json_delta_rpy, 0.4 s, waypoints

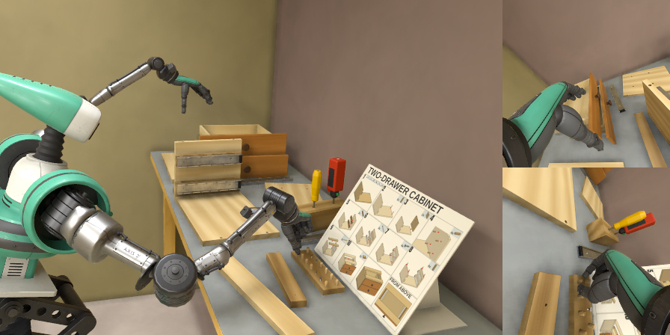R 676 -385 35, 27 -20 -94, 75 66 8, 7, tips 15 31 124, 15 62 126, 7 44 75, -10 41 66, -21 39 59. L 744 314 317, 24 -18 -95, -96 7 -26, 96, tips 15 12 123, 21 -106 124, 4 -106 125, -13 -107 122, -28 -104 102. Base. Camera -184 -1273 646, 58 76 -30, 80 -59 5

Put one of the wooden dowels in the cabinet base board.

{"right": {"position": {"x": 0.3, "y": 0.0, "z": -3.5}, "rotation": {"roll": 0.0, "pitch": 0.3, "yaw": -0.2}, "grip": 0.06, "thumb": {"thumb_x": 0.0, "thumb_y": 2.6, "thumb_z": 0.0}, "index": {"index_x": 0.5, "index_y": -2.3, "index_z": 0.0}, "middle": {"middle_x": -0.1, "middle_y": 0.0, "middle_z": -0.1}, "ring": {"ring_x": -0.2, "ring_y": -0.7, "ring_z": 0.2}, "little": {"little_x": -0.4, "little_y": 0.0, "little_z": 0.9}}, "left": {"position": {"x": -0.4, "y": 0.0, "z": 0.6}}}
